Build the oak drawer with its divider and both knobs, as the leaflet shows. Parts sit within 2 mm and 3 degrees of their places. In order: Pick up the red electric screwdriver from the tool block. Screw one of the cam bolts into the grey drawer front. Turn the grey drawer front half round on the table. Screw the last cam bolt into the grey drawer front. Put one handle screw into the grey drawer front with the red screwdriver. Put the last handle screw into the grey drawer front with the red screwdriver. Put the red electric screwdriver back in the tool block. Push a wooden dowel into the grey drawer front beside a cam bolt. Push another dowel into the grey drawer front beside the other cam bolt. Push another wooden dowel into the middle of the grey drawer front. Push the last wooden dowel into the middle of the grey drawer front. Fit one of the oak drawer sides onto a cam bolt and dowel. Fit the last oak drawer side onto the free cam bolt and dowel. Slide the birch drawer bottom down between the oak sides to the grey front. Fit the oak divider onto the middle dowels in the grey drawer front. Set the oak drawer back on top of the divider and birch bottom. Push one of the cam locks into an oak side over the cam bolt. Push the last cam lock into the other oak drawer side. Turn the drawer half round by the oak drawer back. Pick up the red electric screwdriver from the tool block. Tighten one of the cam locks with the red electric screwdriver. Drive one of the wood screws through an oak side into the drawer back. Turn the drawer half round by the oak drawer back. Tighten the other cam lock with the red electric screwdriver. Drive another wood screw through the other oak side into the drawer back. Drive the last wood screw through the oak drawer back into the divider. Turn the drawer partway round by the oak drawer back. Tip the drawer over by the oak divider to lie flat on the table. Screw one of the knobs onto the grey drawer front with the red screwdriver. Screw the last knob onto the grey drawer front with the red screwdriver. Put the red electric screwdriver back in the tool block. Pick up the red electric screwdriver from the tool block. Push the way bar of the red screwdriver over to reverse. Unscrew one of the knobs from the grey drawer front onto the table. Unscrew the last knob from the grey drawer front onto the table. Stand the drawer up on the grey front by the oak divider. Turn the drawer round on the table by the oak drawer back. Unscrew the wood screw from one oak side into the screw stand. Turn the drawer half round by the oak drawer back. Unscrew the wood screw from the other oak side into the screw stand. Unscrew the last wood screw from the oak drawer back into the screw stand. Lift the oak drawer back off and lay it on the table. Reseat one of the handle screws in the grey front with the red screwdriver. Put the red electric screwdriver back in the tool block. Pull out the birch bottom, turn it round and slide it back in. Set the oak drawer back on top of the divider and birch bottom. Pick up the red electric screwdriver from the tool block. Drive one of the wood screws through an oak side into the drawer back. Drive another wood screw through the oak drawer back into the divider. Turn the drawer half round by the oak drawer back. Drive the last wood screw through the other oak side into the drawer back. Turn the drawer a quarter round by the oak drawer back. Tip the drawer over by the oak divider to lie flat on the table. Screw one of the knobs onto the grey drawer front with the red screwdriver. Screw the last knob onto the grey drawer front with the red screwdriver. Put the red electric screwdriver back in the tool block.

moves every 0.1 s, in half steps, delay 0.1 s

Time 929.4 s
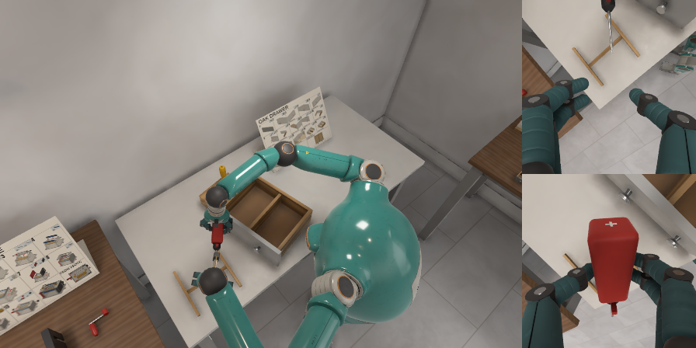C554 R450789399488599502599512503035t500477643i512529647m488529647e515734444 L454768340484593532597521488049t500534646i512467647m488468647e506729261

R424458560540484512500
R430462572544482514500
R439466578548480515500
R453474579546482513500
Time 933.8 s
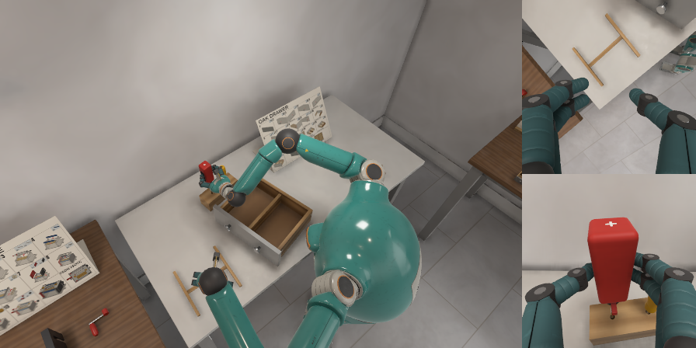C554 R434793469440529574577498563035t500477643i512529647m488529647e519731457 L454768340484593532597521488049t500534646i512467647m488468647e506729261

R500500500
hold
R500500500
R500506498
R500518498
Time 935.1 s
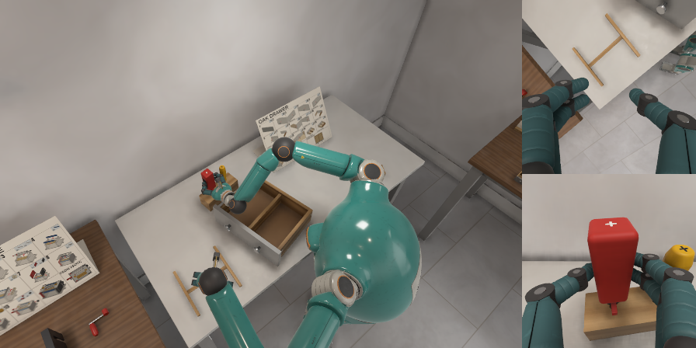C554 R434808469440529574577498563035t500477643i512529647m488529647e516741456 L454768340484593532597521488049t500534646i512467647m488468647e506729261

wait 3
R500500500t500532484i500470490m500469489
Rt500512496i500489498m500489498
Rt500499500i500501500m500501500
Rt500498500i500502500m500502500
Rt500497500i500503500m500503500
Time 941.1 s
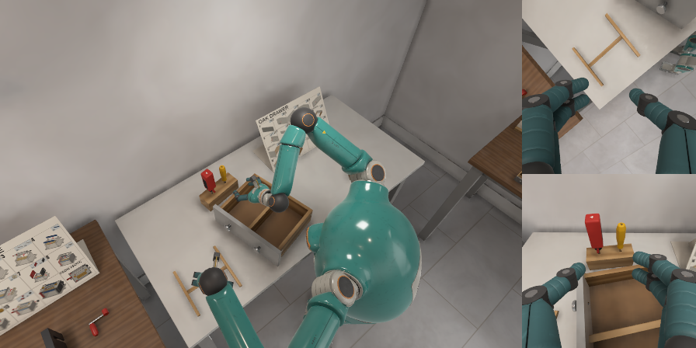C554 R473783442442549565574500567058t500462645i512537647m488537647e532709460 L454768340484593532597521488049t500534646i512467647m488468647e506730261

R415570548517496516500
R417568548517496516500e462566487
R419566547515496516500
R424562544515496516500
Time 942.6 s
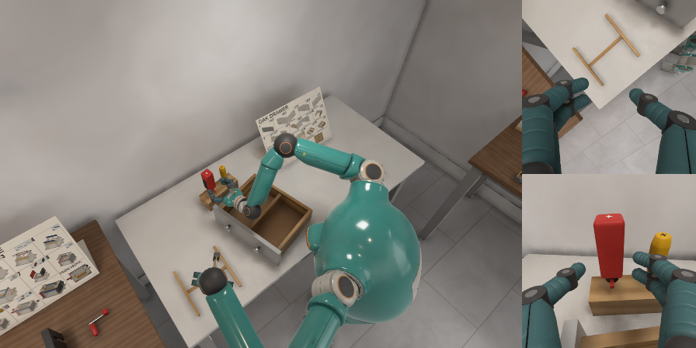C554 R444806460432524569571500570058t500462645i512537647m488537647e517737456 L454768340484593532597521488049t500534646i512467647m488468647e506729261

R470508532
R468510533502500500500
R470510532
R476510525
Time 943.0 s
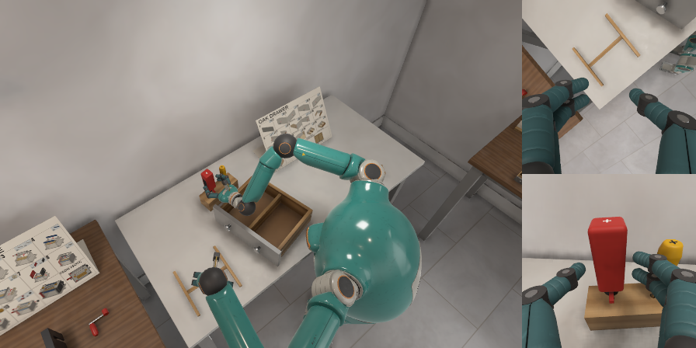C554 R438807466432524570572500570058t500462645i512537647m488537647e517740458 L454768340484593532597521488049t500534646i512467647m488468647e506729261

R481504518
R492502508
hold
hold
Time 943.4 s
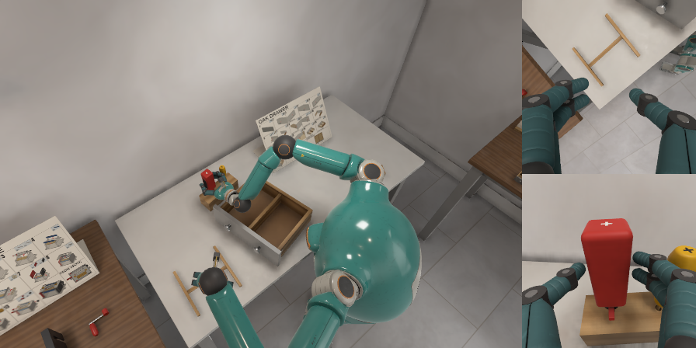C554 R434808470432524570572500570058t500462645i512537647m488537647e517742459 L454768340484593532597521488049t500534646i512467647m488468647e506729261

hold
Rt500504500i500496500m500496500
Rt500512500i500488500m500488500
Rt500512500i500488500m500488500
Rt500512500i500488500m500488500
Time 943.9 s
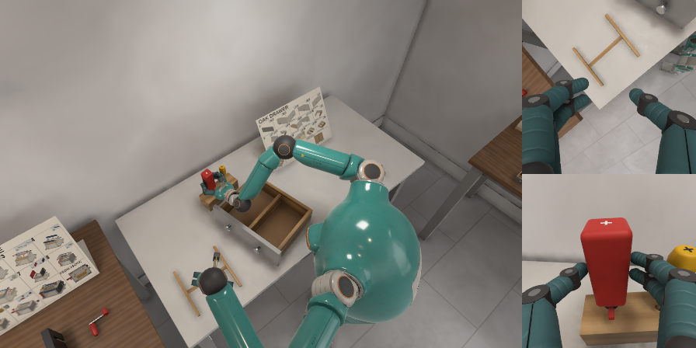C554 R434809470432524570572500570045t500469645i512531647m488531647e517742459 L454768340484593532597521488049t500534646i512467647m488468647e506729261

Rt500504499i500496499m500497499
Rt500521493i500484495m500485495
Rt500536481i500472488m500472488
Rt500543474i500465484m500465484
Rt500542476m500466485
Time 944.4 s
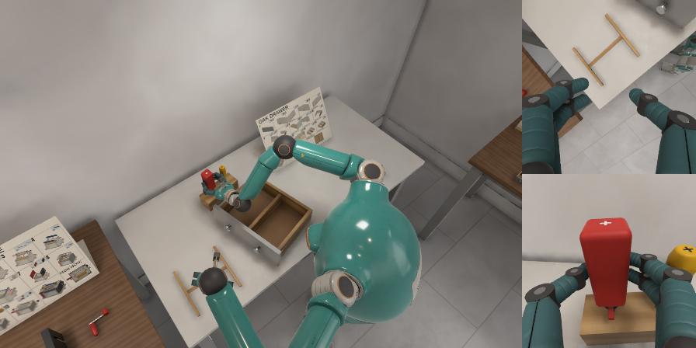C554 R434809470432524570572500570036t500473645i512526647m488526646e517742459 L454768340484593532597521488049t500534646i512467647m488468647e506729261

Rt500542476i500464484m500464484
hold
hold
R500486500 L499502514506504499500t500508500i500492500m500491500
R500470500 L496506534517510498500t500512500i500487500m500487500
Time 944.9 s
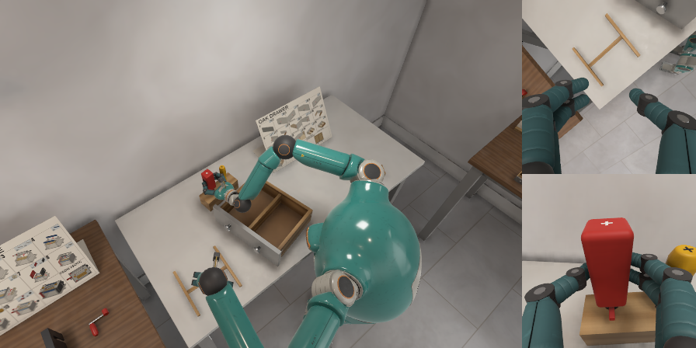C554 R434809470432524570572500570035t500474644i512526646m488526646e517742459 L454768340484593533597521488050t500534646i512467647m488467647e506729261

R498442501 L494512562530520493500i500489500m500489500
R500422500e516440502 L492514586541528491500
R503410495 L492516597547530491500
R507406487 L491518601551532491500
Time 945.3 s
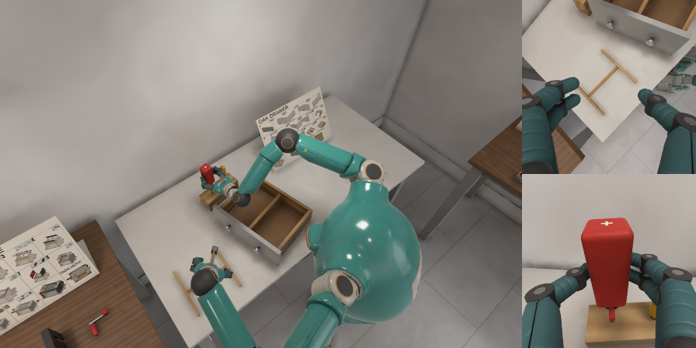C554 R434795470432524570572500570035t500474644i512526646m488526646e519734460 L453770356496583556595520477073t500545646i512456647m488456647e503729264

R519408472500496500500 L488520602551532491500
R528408457500492500500 L486518602551530491500
R527428457500492500500 L489514582540522495500
R522454466 L495510556528516496500e460528530
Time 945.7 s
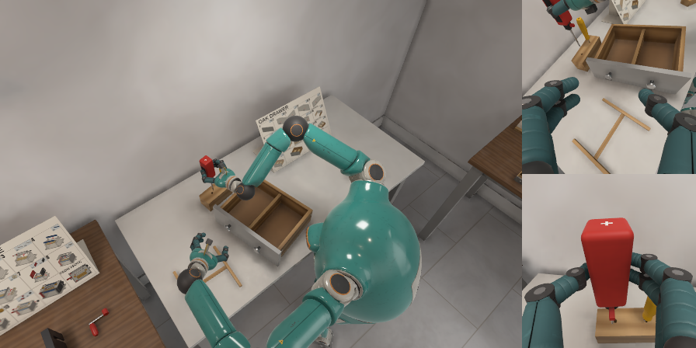C554 R438778464430524567569500572035t500474644i512526646m488526646e525719461 L451773375515561578591524465073t500546646i512456647m488455647e491730273

R519466470502496500500e503486495 L498506545521514497500e464550522
R517466471502496500500e515470489 L497508540519514496500e464566520
R519468472500494500500e516466485 L496510542521512497500e464572522
R530454452500492502500 L494504562530518497500e457590541
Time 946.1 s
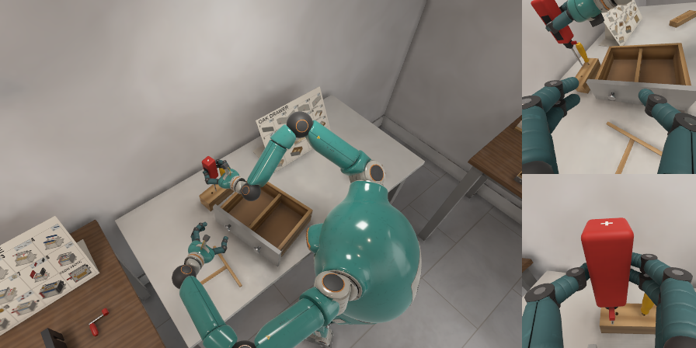C554 R442769457427524565566499575035t500474644i512526646m488526646e528713460 L450775388527544586587528459073t500546646i512456647m488455647e482740279

R547472429500490498500 L493522585539526493500e441626575
R553478416500486500500 L489522598545528490500e446638600
R555500414500486500500 L489518600547528491500e459630624
R547508429501490502500 L493510583539524493500e478602618
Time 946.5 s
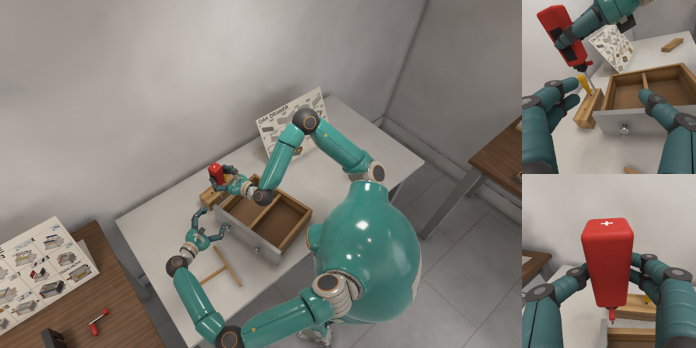C554 R452763441422524558559500580035t500474644i512526646m488526646e533705455 L448777406545516588580537452073t500546646i512455647m488455647e472764294

R532512452500494500500 L497512555526516496500e494570589
R516508475500496500500 L499508531513506497500e499538549
R506504491 L501502513504502499500
hold
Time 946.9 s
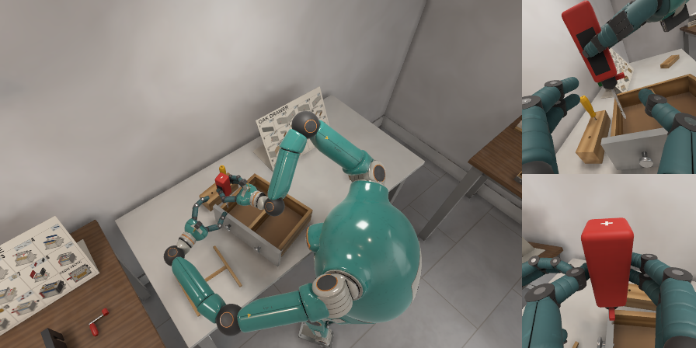C554 R458765432419523554556499583035t500474644i512526646m488526646e532703450 L448779416554500584576542451073t500546646i512455647m488455647e469780313

hold
L507500512t500498500i500501500m500501500
L517500524t500496500i500503500m500503500e503520513
L526498539t500483498i500513499m500513499e507534522
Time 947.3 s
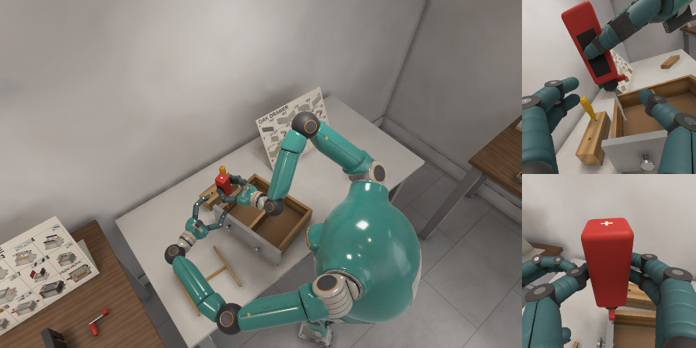C554 R458766432419523554556499583035t500474644i512526646m488526646e532704450 L449778418554500584576542451072t500545646i512456647m488456647e469780314

L532498549t500495500i500503500m500503500e508536529
L532498549t500502500e507530530
L529500542502500500500e508526527
R500498498 L522500530i500498500e508520520
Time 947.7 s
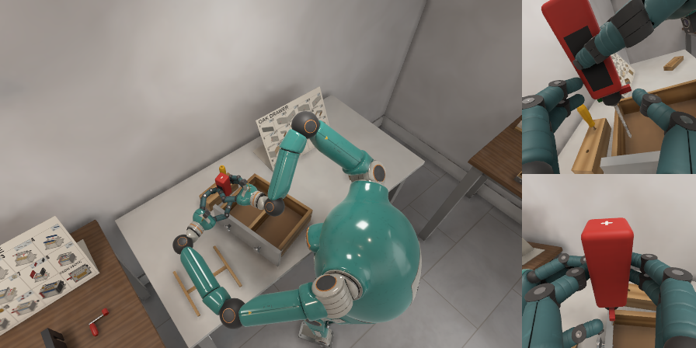C554 R458766432419523554556499583035t500474644i512526646m488526646e532704450 L454778426554500584576542451060t500538645i512461646m488461647e470787319

L512498517e505514514
L504498507
L501500502
hold
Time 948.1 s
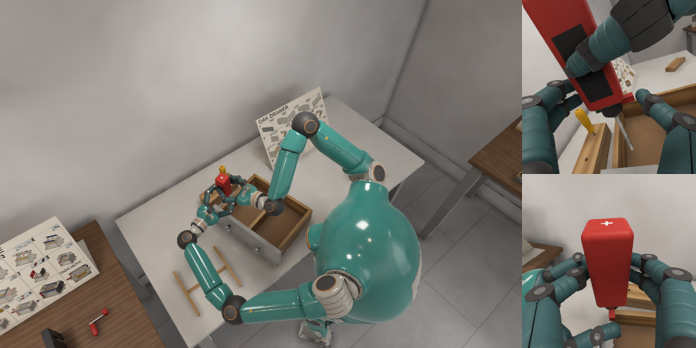C554 R458766432419523554556499583035t500474644i512526646m488526646e532704450 L458778431554500584576543451066t500542645i512458647m488459647e472790323

hold
L498500500t500498500i500503500m500502500
L496498499t500496500m500503500e503506505
L496496499t500492499i500506499m500506499
Lt500487498i500510499m500510499
L498496501t500487498i500510499m500509499
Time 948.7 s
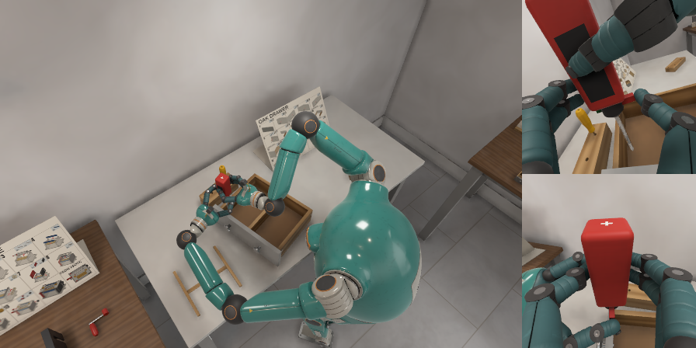C554 R458766432419523554556499583035t500474644i512526646m488526646e532704450 L457778431554500584576543451061t500539645i512460646m488462647e472791324

L496496501t500486498i500513499m500509499
L498498501t500488498i500513499m500509499
L498498501t500491499
Lt500494500i500510499m500503500
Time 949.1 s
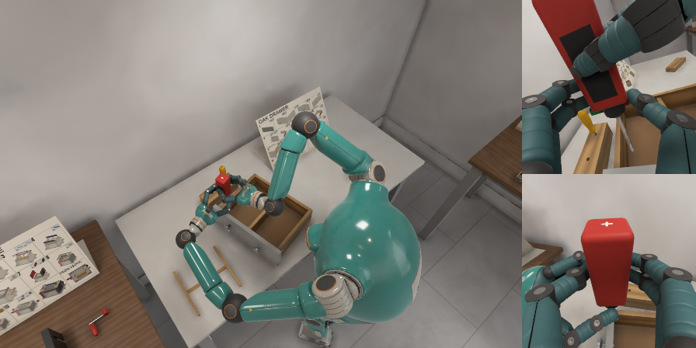C554 R458765432419523554556500583035t500474644i512526646m488526646e532704450 L457777431554500584576542451043t500529644i512465646m488473645e472790324

Lt500496500i500508499m500499501
Lt500497499i500506499m500498500
Lt500498499m500497500
Li500505499
Lt500499500i500504500
Li500503500
L500500498t500499500i500501500
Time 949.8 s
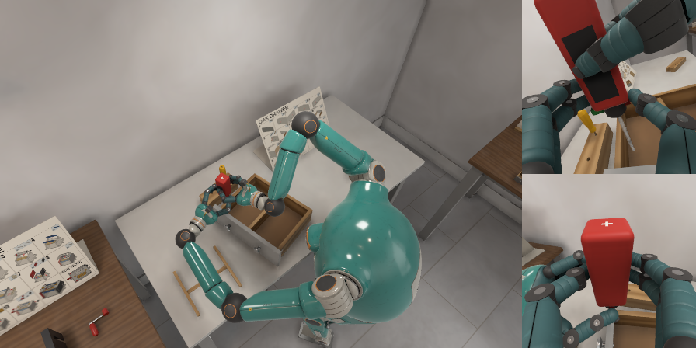C554 R458766432419523554556499583035t500474644i512526646m488526646e532704450 L456777431554500584576542451046t500532645i512466647m488471646e471790325

L503502497t500500499i500499500
L505502497t500502500i500498500m500498500
Ri500463483 L505502495t500503500i500497500m500497500
L498502489t500505500i500496500m500495500
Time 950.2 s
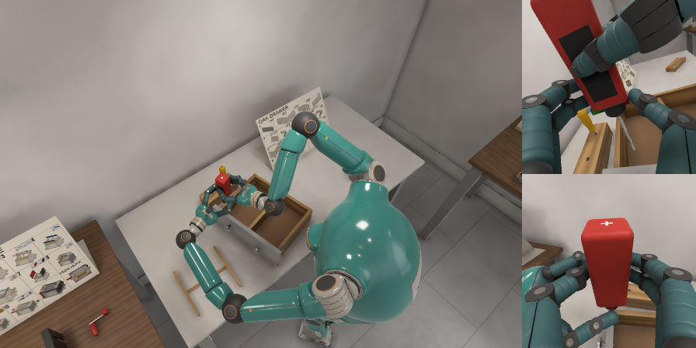C554 R458766432419523554556499583035t500474644i512526646m488526646e532704450 L457777431554500584576543451049t500533645i512463647m488470646e472790324

L489500479t500509500i500492499m500489500
L473500457i500492499e504508484
L461500438i500496500m500492501e505506479
L463502440i500502500
